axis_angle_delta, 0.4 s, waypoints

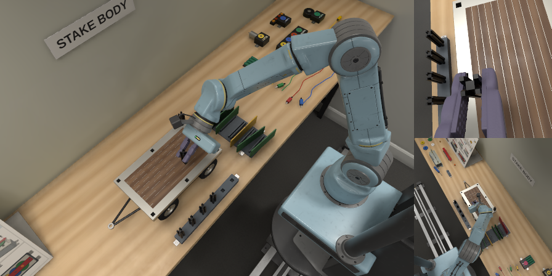R 464 374 1025, -1 81 -58, 100 0 -1, 14. Base. Camera 146 596 1740, 36 -37 -86, -74 -67 -2

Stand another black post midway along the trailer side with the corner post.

position: 7.5 2.7 -1.0; rotation: 0.62 -0.53 -0.58 0.3; gripper: 0.0
base: 0.0 0.0 0.0
